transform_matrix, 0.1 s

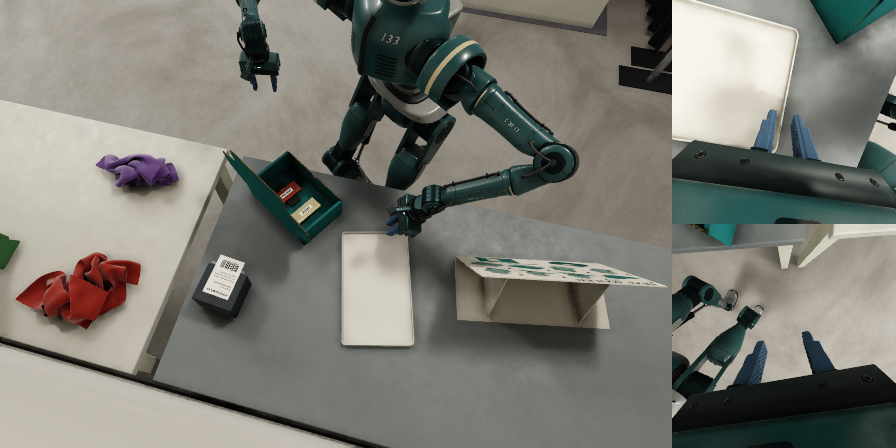R 330 -248 182, 0 0 -100, 71 -70 0, 50. L 303 321 43, 34 -30 -89, -65 -76 1, 22. Base. Camera 776 663 1289, -26 -33 -91, -77 64 -1
right matrix: 0.700 0.714 0.003 0.330 0.714 -0.700 0.003 -0.248 0.004 0.000 -1.000 0.182; gripper: 0.050
left matrix: 0.679 -0.653 0.336 0.303 -0.582 -0.757 -0.296 0.321 0.448 0.006 -0.894 0.043; gripper: 0.022
base: 0.000 0.000 0.000

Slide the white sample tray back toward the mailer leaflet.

left matrix: 0.679 -0.652 0.337 0.304 -0.582 -0.758 -0.295 0.321 0.448 0.004 -0.894 0.026
